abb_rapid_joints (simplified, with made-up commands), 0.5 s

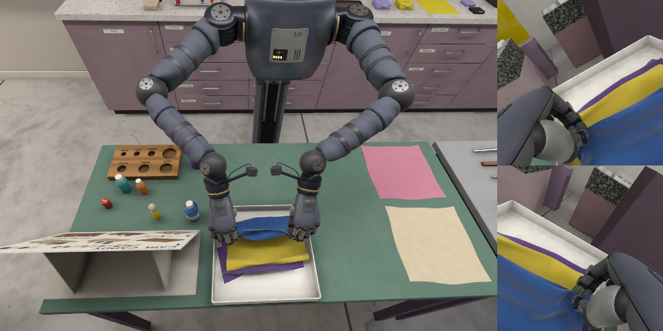R joints 69 44 -83 85 46 -44 60, 670 -201 68, 10 19 -98, 99 -1 10, 0, tips 16 47 121, 19 62 125, 4 60 124, -12 51 119, -28 58 110. L joints 83 11 -106 72 44 -49 88, 671 -33 70, 10 -19 -98, -99 1 -10, 0, tips 16 -47 121, 16 -60 125, 4 -55 123, -12 -51 121, -28 -55 109. Torso joints 741. Base. Camera 978 -198 826, -59 6 -80, 6 100 3
T_ROB_R: MoveAbsJ [68.5,43.9,-83.2,85.0,46.4,-44.1,59.5], v10, fine, tool0;
T_ROB_R: g_MoveTo 0.0;
T_ROB_R: Set_thumb [16.1,46.9,120.8];
T_ROB_R: Set_index [19.3,61.6,125.2];
T_ROB_R: Set_middle [4.0,59.6,124.5];
T_ROB_R: Set_ring [-11.8,50.8,119.5];
T_ROB_R: Set_little [-27.8,57.7,109.5];
T_ROB_L: MoveAbsJ [83.2,11.3,-106.3,72.5,44.3,-48.5,88.5], v10, fine, tool0;
T_ROB_L: g_MoveTo 0.0;
T_ROB_L: Set_thumb [16.3,-46.7,120.9];
T_ROB_L: Set_index [16.0,-59.6,125.1];
T_ROB_L: Set_middle [3.7,-55.4,123.3];
T_ROB_L: Set_ring [-12.4,-50.8,120.8];
T_ROB_L: Set_little [-27.7,-55.0,109.0];
Set_torso [741.3];
Set_base [0.0,0.0,0.0];

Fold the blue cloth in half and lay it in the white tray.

T_ROB_R: MoveAbsJ [69.1,39.3,-84.7,75.4,49.4,-40.0,55.4], v80, fine, tool0;
T_ROB_R: Set_thumb [20.3,73.7,104.8];
T_ROB_R: Set_index [20.3,41.3,116.6];
T_ROB_R: Set_middle [4.1,51.4,121.1];
T_ROB_R: Set_ring [-11.8,50.4,119.3];
T_ROB_R: Set_little [-27.5,58.1,109.5];
T_ROB_L: MoveAbsJ [81.5,7.5,-107.1,61.9,47.7,-43.2,83.3], v100, fine, tool0;
T_ROB_L: Set_thumb [20.4,-72.7,105.0];
T_ROB_L: Set_index [19.3,-37.6,116.0];
T_ROB_L: Set_middle [4.5,-48.6,120.1];
T_ROB_L: Set_ring [-12.4,-50.1,120.9];
